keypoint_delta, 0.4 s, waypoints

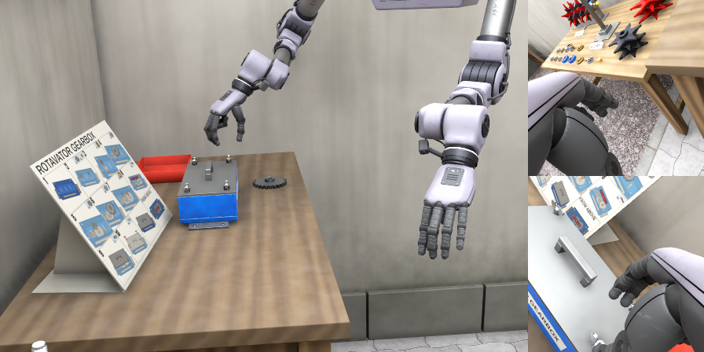R -124 389 1666, 1 100 0, -91 0 -41, 53, tips 15 14 124, 24 82 125, 5 82 125, -11 40 65, -27 38 59. L 300 452 1036, 0 100 0, 55 0 83, 96, tips 15 12 123, 26 -105 124, 5 -106 125, -16 -106 122, -40 -102 103. Base. Camera 1369, -2 29 96, 100 5 0

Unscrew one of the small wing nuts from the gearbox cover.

R498510504489499485511499516t501513499i499491499m500493499r500500499l500500500 L500500500 B500500500
